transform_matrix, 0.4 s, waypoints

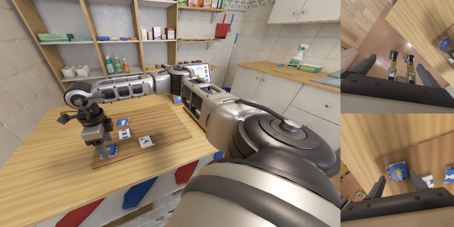R 451 -137 44, 0 0 -100, 82 -57 0, 66. L 377 145 246, 0 0 -100, 0 -100 0, 110. Base. Head -52 36. Camera 94 -69 389, 50 -64 -58, -78 -62 0
right matrix: 0.573 0.819 0.002 0.451 0.819 -0.573 0.000 -0.137 0.001 0.002 -1.000 0.044; gripper: 0.066
left matrix: 1.000 0.001 0.001 0.377 0.001 -1.000 0.000 0.145 0.001 0.000 -1.000 0.246; gripper: 0.110
base: 0.000 0.000 0.000
head: -0.902 0.621

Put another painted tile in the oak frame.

right matrix: 0.574 0.819 0.002 0.452 0.819 -0.574 0.000 -0.137 0.001 0.002 -1.000 0.024
